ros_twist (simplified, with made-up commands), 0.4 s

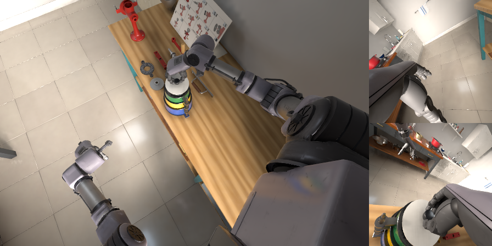R 473 -414 240, 0 0 -100, 82 57 0, 19, tips 15 28 124, 22 62 126, 5 61 125, -12 42 56, -28 40 51. L 621 46 123, 0 0 -100, -100 0 0, 96, tips 15 12 123, 26 -105 124, 5 -106 125, -16 -106 122, -40 -102 103. Base. Camera 189 -45 971, 18 -28 -94, -84 -54 0

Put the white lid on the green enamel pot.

right_twist: {linear: {x: 0.002, y: 0.004, z: -0.025}, angular: {x: 0.12, y: 0.02, z: 0.00}}
right_gripper: {position: 0.004}
right_thumb: {thumb_x: 0.000, thumb_y: 0.000, thumb_z: 0.000}
right_index: {index_x: 0.000, index_y: 0.000, index_z: 0.000}
right_middle: {middle_x: 0.000, middle_y: 0.000, middle_z: 0.000}
right_ring: {ring_x: 0.000, ring_y: 0.000, ring_z: 0.000}
right_little: {little_x: 0.000, little_y: 0.000, little_z: 0.000}
left_twist: {linear: {x: 0.000, y: 0.000, z: 0.000}, angular: {x: 0.00, y: 0.00, z: 0.00}}
left_gripper: {position: 0.096}
left_thumb: {thumb_x: 0.000, thumb_y: 0.000, thumb_z: 0.000}
left_index: {index_x: 0.000, index_y: 0.000, index_z: 0.000}
left_middle: {middle_x: 0.000, middle_y: 0.000, middle_z: 0.000}
left_ring: {ring_x: 0.000, ring_y: 0.000, ring_z: 0.000}
left_little: {little_x: 0.000, little_y: 0.000, little_z: 0.000}
cmd_vel: {linear: {x: 0.000, y: 0.000}, angular: {z: 0.000}}
